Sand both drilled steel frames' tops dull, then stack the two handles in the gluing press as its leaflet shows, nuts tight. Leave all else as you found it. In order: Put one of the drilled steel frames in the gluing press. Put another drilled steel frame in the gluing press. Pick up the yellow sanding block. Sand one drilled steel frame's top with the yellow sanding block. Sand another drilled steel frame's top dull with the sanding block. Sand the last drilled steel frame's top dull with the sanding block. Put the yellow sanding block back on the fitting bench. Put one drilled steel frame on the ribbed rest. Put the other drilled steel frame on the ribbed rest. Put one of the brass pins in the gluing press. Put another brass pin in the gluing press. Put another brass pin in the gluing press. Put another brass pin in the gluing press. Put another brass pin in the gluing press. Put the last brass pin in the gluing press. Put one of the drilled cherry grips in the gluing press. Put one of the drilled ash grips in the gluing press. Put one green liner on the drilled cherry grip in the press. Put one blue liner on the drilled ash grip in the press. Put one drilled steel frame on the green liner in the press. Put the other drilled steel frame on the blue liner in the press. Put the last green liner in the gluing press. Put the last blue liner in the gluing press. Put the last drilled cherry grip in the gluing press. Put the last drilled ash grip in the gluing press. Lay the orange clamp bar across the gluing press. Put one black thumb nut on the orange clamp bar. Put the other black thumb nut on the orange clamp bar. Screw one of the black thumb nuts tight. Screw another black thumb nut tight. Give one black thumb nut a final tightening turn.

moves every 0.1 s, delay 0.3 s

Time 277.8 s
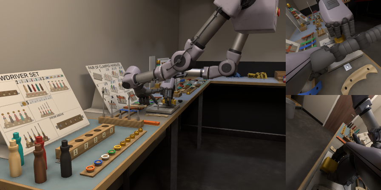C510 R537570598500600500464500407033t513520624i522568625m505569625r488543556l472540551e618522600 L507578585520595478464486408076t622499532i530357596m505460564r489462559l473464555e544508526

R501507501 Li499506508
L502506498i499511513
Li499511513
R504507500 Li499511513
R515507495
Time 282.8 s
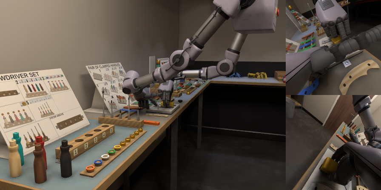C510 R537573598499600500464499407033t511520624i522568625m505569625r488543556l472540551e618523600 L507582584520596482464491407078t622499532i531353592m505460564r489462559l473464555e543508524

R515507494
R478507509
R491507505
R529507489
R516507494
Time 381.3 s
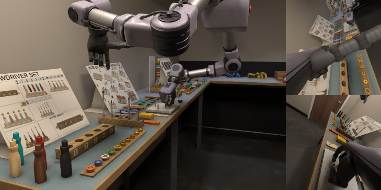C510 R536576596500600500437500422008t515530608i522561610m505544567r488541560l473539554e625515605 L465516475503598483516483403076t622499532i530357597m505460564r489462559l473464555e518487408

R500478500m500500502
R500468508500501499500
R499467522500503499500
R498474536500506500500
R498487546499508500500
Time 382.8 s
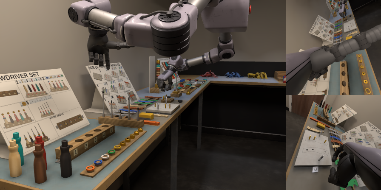C510 R533562641500600500419500441007t515531608i522562610m505544574r489540566l473538559e623496633 L465516475503599483516483403076t622499532i530357597m505460564r489462559l473464555e518487408

R499521523501505500500
R500525510
R500521502
R499512499
hold
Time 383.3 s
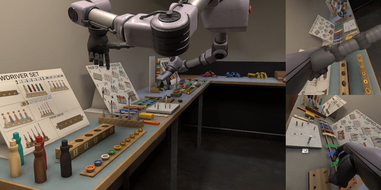C510 R532566663500600499412500453007t515531608i522562610m505544574r489540566l473538559e614497636 L465516475503598483516483403076t622499532i530357597m505460564r489462559l473464555e518487408

hold
hold
R501506500
R501513501
R501515500
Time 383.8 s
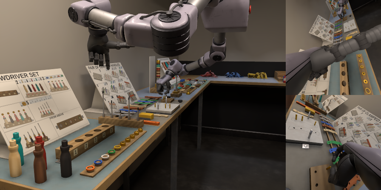C510 R531571663500600500412500453007t515531608i522562610m505544574r489540566l473538559e612500634 L465516475503598483516483403076t622499532i530357597m505460564r489462559l473464555e518487408

R500512499
R500507500
hold
R500501500
hold
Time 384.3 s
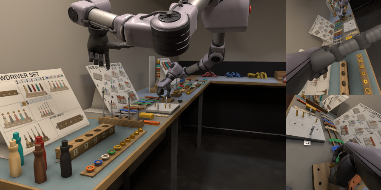C510 R532577663500600500412500453007t515531608i522562610m505544574r489540566l473538559e609502632 L465516475503598483516483403076t622499532i530357597m505460564r489462559l473464555e518487408

hold
hold
Rt501503500i500496500
Rt500505500i499495500
Ri499495500
Ri500495500
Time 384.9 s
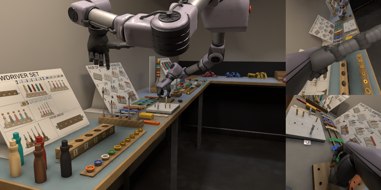C510 R532578663500600500412500453007t515531608i522562610m505544574r489540566l473538559e609503632 L465516475503599483516483403076t622499532i530357597m505460564r489462559l473464555e518487408

Rt500502501i499495500
Rt500502501i499495500
Rt500503500i499495499
Rt501501499i500499499
R500500500t501503497i500497497m500500498r500500499l500500499
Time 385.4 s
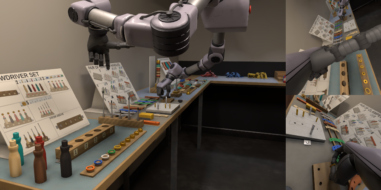C510 R532578663500600500412500453000t515536609i521554610m505544574r489540566l473538559e609503632 L465516475503598483516483403076t622499532i530357597m505460564r489462559l473464555e518487408

Rt502506496i500495496m500500497r500500497l500500497
Rt501506497i500494496m500500497
Ri500493497m500500497r500500497
R500491501m500500497r500500497l500500498
R500476501m500500497l500500498
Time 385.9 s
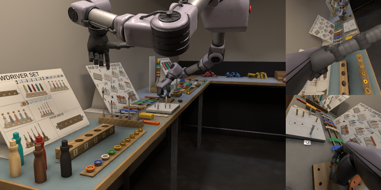C510 R532578663500600500412500453000t516537608i521553609m505544572r489540564l473538558e609503632 L465516475503598483516483403076t622499532i530357597m505460564r489462559l473464555e518487408

R500461498m500500497r500500497l500500498
R498453491500499500500t501506498m500500497r500501497l500500498
R493459477500494500500
R488475462499489500500i500494496m500500497r500501498l500501498
R485490451499486500500
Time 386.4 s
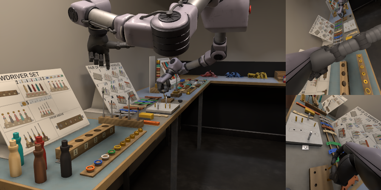C510 R532566662500600500412500453000t515537608i521552610m505544567r489540560l473538555e613499634 L465516475503599483516483403076t622499532i530357597m505460564r489462559l473464555e518487408

R484496445499485500500
R484499446499485500500m500501498r500501499l500501499
R484500445499485500500
R486504452499486500500
R488510462499489500500
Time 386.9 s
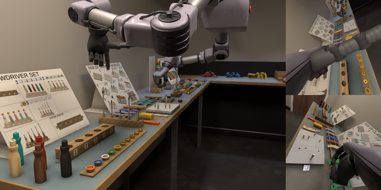C510 R526557641500600501423501436000t514537608i521552610m505544564r488541557l473539552e616498634 L465516475503598483516483403076t622499532i530357597m505460564r489462559l473464555e518487408

R492517474499493500500
R497523488500497500500
R499526497
R500526500
R500520500
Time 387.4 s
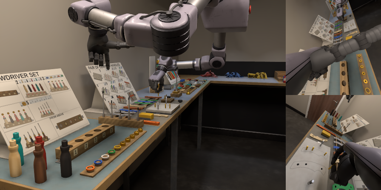C510 R520562620500600500437500422000t514537608i521552610m505545563r488542556l472539552e609510623 L464516475503598483516483403076t622499532i530357597m505460564r489462559l473464555e518487408

R500510500
hold
hold
hold
R502502496
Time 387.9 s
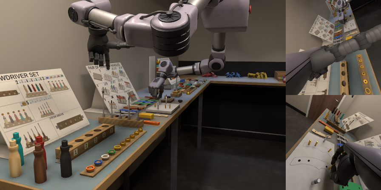C510 R520572620500600500437500422000t514537608i521552610m505545563r488542556l472539552e606514618 L465516475503598483516483403076t622499532i530357597m505460564r489462559l473464555e518487408

R503505492
R502506492
R500505496
R499504499
R499504499
hold
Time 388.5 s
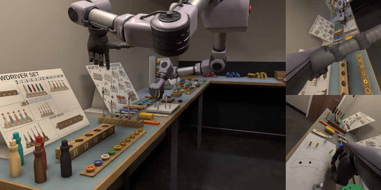C510 R521573618500600500437500422000t514537608i521552610m505545563r488542556l472539552e607514616 L465516475503598483516483403076t622499532i530357597m505460564r489462559l473464555e518487408

R500501500
hold
hold
R500503501
R501505502
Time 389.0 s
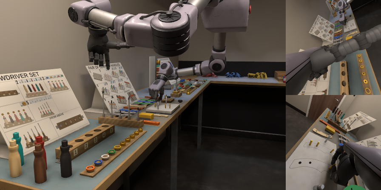C510 R520575618500600500437500422000t514537608i521552610m505545563r488542556l472539552e607515615 L465516475503598483516483403076t622499532i530357597m505460564r489462559l473464555e518487408

R500504502
R500502501
Rt503505498i500493495r500501499l500501499
hold
Rt502504498i500495496
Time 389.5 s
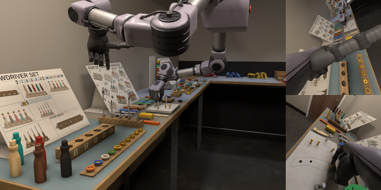C510 R521576618500600500437500422000t514537608i521552610m505545563r488542556l472539552e606515615 L465516475503598483516483403076t622499532i530357597m505460564r489462559l473464555e518487408

Rt500502499i500498499r500499501l500499500
Rt499500500i500501500l500499501
Rt499499500
Rt500499500i500501500
Rt500498500i500501500
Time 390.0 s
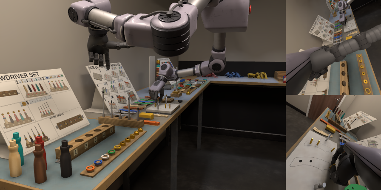C510 R521576618500600500437500422000t515537608i521552610m505545563r488543556l472540551e606515615 L465516475503598483516483403076t622499532i530357597m505460564r489462559l473464555e518487408

Rt500497500i500503500
Rt501493500i501509500m500499503r500499503l500499502
Rm500499506r500499505l500499504
Rt501497500m500500507r500499505l500499505
Rm500500506r500499506l500499505
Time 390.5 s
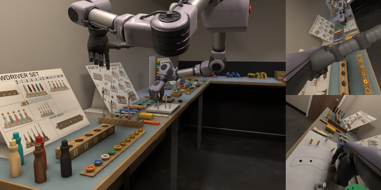C510 R521576618500600500437500422000t514535608i522555610m505545563r488542557l472539552e606515615 L465516475503598483516483403076t622499532i530357597m505460564r489462559l473464555e518487408

Rt500501500m500500505l500499504
R500497500m500499504r500500503
R500486500
R501473503r500500501
R504466513500502500500m500500501
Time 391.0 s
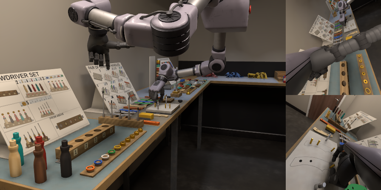C510 R521576618500600500437500422009t515530608i522563610m505544571r489540564l473538558e606515615 L465516475503599483516483403076t622499532i530357597m505460564r489462559l473464555e518487408

R507468525500505500500
R511480538499508500500
R513491546499511500500
R515499549500512500500
R514501549500511500500
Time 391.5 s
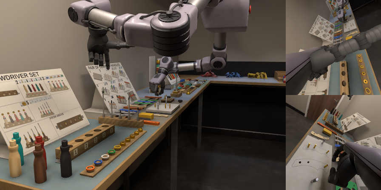C510 R522564623500600501435500424008t515530608i522563610m505543574r489540566l473537559e610510623 L465516475503599483516483403076t622499532i530357597m505460564r489462559l473464555e518487408

R514501549500511500500
R514500550501511500500
R514500549501511500500
R514502548501510500500
R511509539501508500500
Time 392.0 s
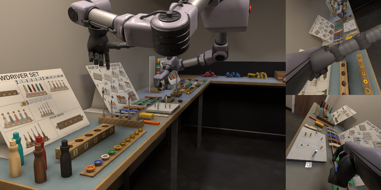C510 R528562648500600499421499438008t515530608i522563610m505543574r489540566l473537559e615499634 L465516475503599483516483403076t622499532i530357597m505460564r489462559l473464555e518487408

R508517528501506500500
R504524514500504500500
R501524504
R500516500
hold
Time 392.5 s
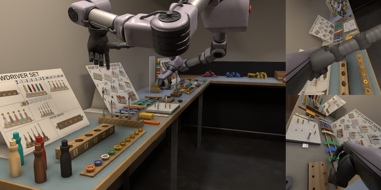C510 R534565670500600500412500452008t515530608i522563610m505543574r489540566l473537559e613496638 L465516475503599483516483403076t622499532i530357597m505460564r489462559l473464555e518487408

hold
hold
R500506500
R499513500
R499515499
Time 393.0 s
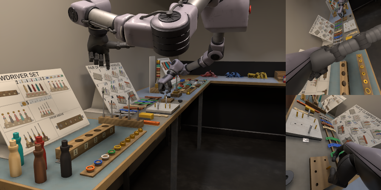C510 R535571671500600500412500453008t515530608i522563610m505543574r489540566l473537559e609499636 L465516475503599483516483403076t622499532i530357597m505460564r489462559l473464555e518487408

R500513500
R500507501
R500503500
hold
hold
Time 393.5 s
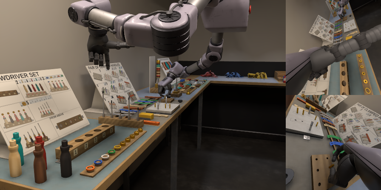C510 R534577671500600500412500453008t515530608i522563610m505543574r489540566l473537559e606501634 L465516475503598483516483403076t622499532i530357597m505460564r489462559l473464555e518487408

Rt500501500i500498500
Rt500505500i499495500
hold
Ri499495499
Rt500502500i499495499
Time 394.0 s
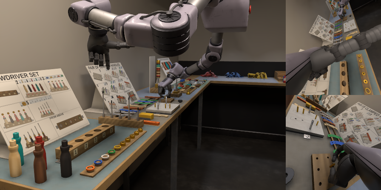C510 R534577671500600500412500453007t515531608i522562610m505543574r489540566l473537559e606501634 L465516475503599483516483403076t622499532i530357597m505460564r489462559l473464555e518487408

Rt500502500i499495500
Rt500503500i499495500
Rt500504500i499495500
Rt501501499i500499499
Rt501503498i500497497m500500498r500500498l500500498
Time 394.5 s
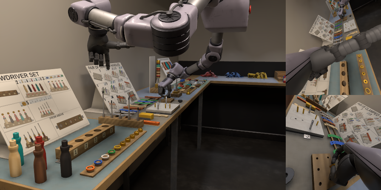C510 R534577671500600500412500453000t515536608i521554610m505543574r489540566l473537559e606501634 L465516475503598483516483403076t622499532i530357597m505460564r489462559l473464555e518487408

Rt502506496i500495495m500500497r500500497
Rt501506497m500500497l500500497
Ri500494497m500500497r500500497
Rt501506498m500500497r500500497l500500498
R500497500t501504499i500496498m500500497l500500498
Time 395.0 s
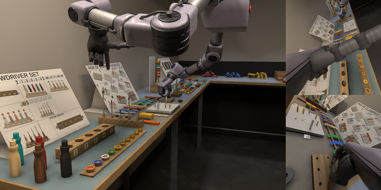C510 R534577671500600500412500453000t515537608i521553609m505543572r489540564l473537557e606501634 L465516475503598483516483403076t622499532i530357597m505460564r489462559l473464555e518487408

R500484501t501502500i500497499m500500497r500500497l500500498
R500468500m500500497r500501498l500501498
R500456494500499500500m500501498
R500454484500498500500t501503499r500501500
R500468467500494500500t501504498i500496497r500501500l500501500
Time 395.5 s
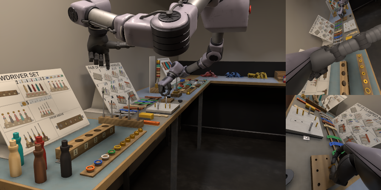C510 R534573671500600500412500453000t515537608i521553610m505543568r489540559l473537554e607500635 L465516475503598483516483403076t622499532i530357597m505460564r489462559l473464555e518487408

R499483452499489500500i500495497m500500499r500501499l500501499
R499495444499488500500t501505498m500500498r500501498
R499499443499488500500t501505498i500494497r500501498l500501498
R500501442499488500500t501506497m500501498r500501498
R499501441499488500500
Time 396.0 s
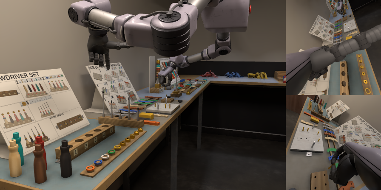C510 R534557656500600501417500444000t515537608i521552609m505544566r488542558l473539553e621491639 L465516475503598483516483403076t622499532i530357597m505460564r489462559l473464555e518487408

R499500444499488500500t501507497i499493496
R499501446499489500500
R499507454499491500500
R499514464499492500500
R499521481
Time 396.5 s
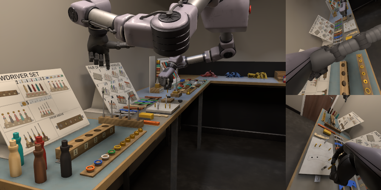C510 R535557627500600501431501428000t514537608i521552610m505545563r488543556l472540551e625495633 L465516475503598483516483403076t622499532i530357597m505460564r489462559l473464555e518487408

R499525492
R500526499
R500525500
R500515500
R500506500
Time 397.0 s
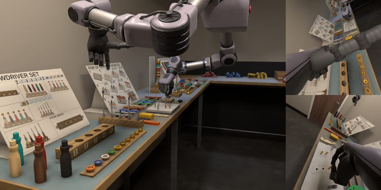C510 R535566614500600500437500422000t514537608i521552610m505545563r488543556l472540551e624506622 L465516475503598483516483403076t622499532i530357597m505460564r489462559l473464555e518487408

hold
hold
R501503495
R502505492
R501506492
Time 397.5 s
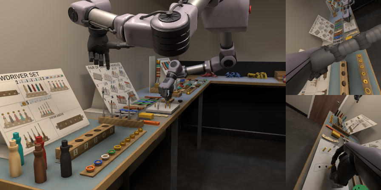C510 R535571614500600500437500422000t514537608i521552610m505545563r488543556l472540551e622509618 L465516475503598483516483403076t622499532i530357597m505460564r489462559l473464555e518487408

R499504496
R499504499
R499504500
R500503500t503506498
hold
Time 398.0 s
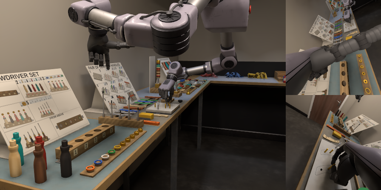C510 R535574611500600500437500422000t514537608i521552610m505545563r488543556l472540551e623510616 L465516475503598483516483403076t622499532i530357597m505460564r489462559l473464555e518487408

hold
R501503501
R501506502
R501505501
hold
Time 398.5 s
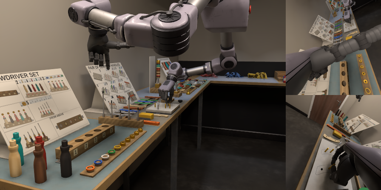C510 R535575611500600500437500422000t515537608i521552610m505545563r488543556l472540551e622511615 L465516475503599483516483403076t622499532i530357597m505460564r489462559l473464555e518487408

hold
Rt502505498i500495497
Rt501502499i500498499
Rt500499500i500501500
hold
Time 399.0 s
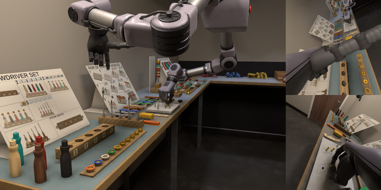C510 R535576612500600500437500422000t515537608i521552610m505545563r488543556l472540551e622511615 L465516475503598483516483403076t622499532i530357597m505460564r489462559l473464555e518487408

Rt500499500i500501500
Rt500499500i500501500
Rt500497500i500503500
Rt500493500i501509500m500499503r500499503l500499502
Rm500499506r500499505l500499504
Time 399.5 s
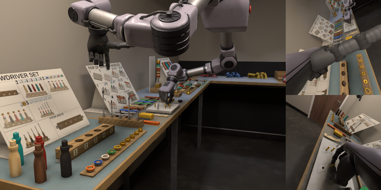C510 R535576612500600500437500422000t515535609i521554610m505545563r488543556l472540551e622511615 L465516475503599483516483403076t622499532i530357597m505460564r489462559l473464555e518487408

Rt501497500r500499505l500499504
Rm500500506r500499505l500499505
Rt500501500m500500505r500499505l500499504
R500498500t500501500m500499504r500498504l500499503
R500485500
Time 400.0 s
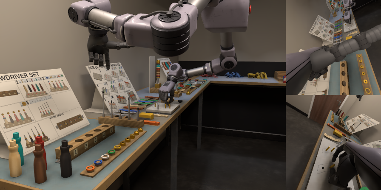C510 R535576612500600500437500422009t515529609i522563610m505544569r488542561l473539555e622511615 L465516475503598483516483403076t622499532i530357597m505460564r489462559l473464555e518487408

R500472502m500500501l500500501
R501466514500502500500
R501468527500505500500
R502479541500507500500
R502492548500508500500
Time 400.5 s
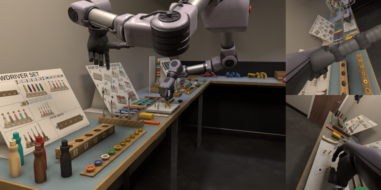C510 R535569612500600500437500422008t515530609i522563610m505543574r489540566l473538559e623509618 L465516475503599483516483403076t622499532i530357597m505460564r489462559l473464555e518487408

R503499552500509500500
R503500553500509500500
R503500552500509500500
R503501552501509500500
R502501552501509500500
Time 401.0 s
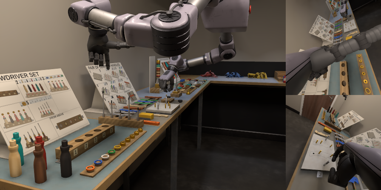C510 R536561635500600500427500432008t515530609i522563610m505544574r489540566l473538559e625497632 L465516475503599483516483403076t622499532i530357597m505460564r489462559l473464555e518487408

R503501552501509500500
R503501551501509500500
R503502549501509500500
R502508541501508500500
R501517530501506500500
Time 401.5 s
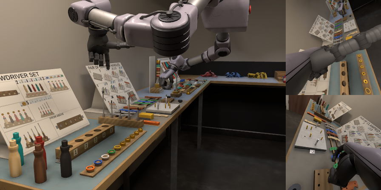C510 R537562662500600499417500444008t515530609i522563610m505544574r489540566l473538559e619493638 L465516475503599483516483403076t622499532i530357597m505460564r489462559l473464555e518487408

R500524516
R500525505
R500517500
hold
hold
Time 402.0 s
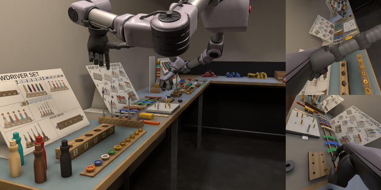C510 R537568678499600499412499453008t515530609i522563610m505544574r489540566l473538559e608495639 L465516475503598483516483403076t622499532i530357597m505460564r489462559l473464555e518487408

R500500500500500499500
hold
hold
R499506500
R499513500
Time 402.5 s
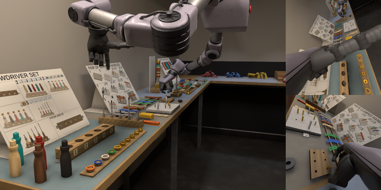C510 R537571678500600500412500453008t515530609i522563610m505544574r489540566l473538559e606497638 L465516475503598483516483403076t622499532i530357597m505460564r489462559l473464555e518487408

R499515499
R500513499
R500508500
hold
hold
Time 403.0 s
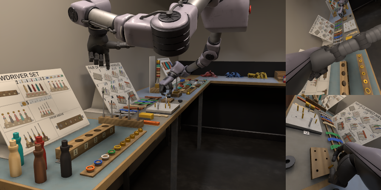C510 R537576678500600500412500453008t515530609i522563610m505544574r489540566l473538559e603499637 L465516475503598483516483403076t622499532i530357597m505460564r489462559l473464555e518487408

hold
Rt500501500i500497500
Rt500505500i499494500
hold
Ri499494500
Rt500503500i499494499
Ri499494499
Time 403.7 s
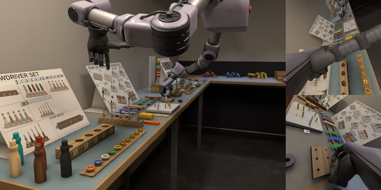C510 R537577678500600500412500453005t515531609i522560610m505544574r489540566l473538559e601499636 L465516475503599483516483403076t622499532i530357597m505460564r489462559l473464555e518487408

Rt500503499i500495499
Rt500501499i500499499
Rt501503497i500497497m500500498r500501499l500500499
Rt501506497i499495496m500500497r500500497l500500497
Rm500500497
